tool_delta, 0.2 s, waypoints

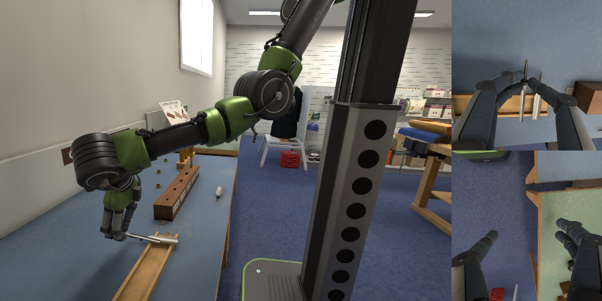R 138 305 1335, -8 100 4, -99 -9 7, 95, tips 0 -57 146, 12 55 147, -12 55 147. L -239 339 446, -15 98 12, 12 -11 99, 5, tips 0 10 145, 12 -12 147, -12 -12 146. Base. Camera 1185, 1 28 96, 100 -4 0

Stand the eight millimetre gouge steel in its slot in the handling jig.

R616538519496500499467t500518491i500482490m500482490 L547559470489538502495t500491497i500507497m500507498 B500500500
